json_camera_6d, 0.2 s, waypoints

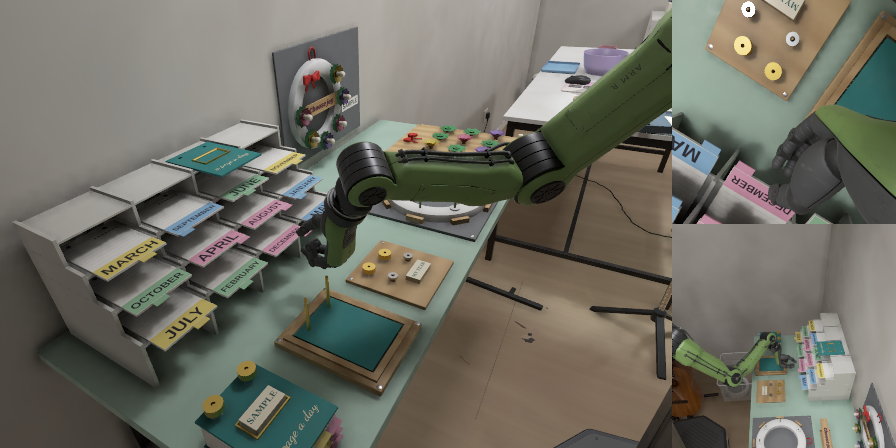R -52 28 755, -72 6 69, 39 86 33, 16, tips 16 32 124, 24 62 126, 7 62 125, -10 40 66. Base. Camera 518, -5 -85 -53
{"arm": {"position": [-0.052, 0.028, 0.755], "rotation": [0.574, -0.506, 0.644, 0.390, 0.860, 0.328], "gripper": 0.016, "thumb": [0.016, 0.032, 0.124], "index": [0.024, 0.062, 0.126], "middle": [0.007, 0.062, 0.125], "ring": [-0.010, 0.040, 0.066]}, "base": [0.000, 0.000, 0.000]}

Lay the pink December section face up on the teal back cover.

{"arm": {"position": [-0.064, 0.034, 0.769], "rotation": [0.574, -0.506, 0.644, 0.390, 0.860, 0.327], "gripper": 0.016, "thumb": [0.016, 0.032, 0.124], "index": [0.024, 0.063, 0.125], "middle": [0.007, 0.063, 0.125], "ring": [-0.010, 0.040, 0.066]}, "base": [0.000, 0.000, 0.000]}
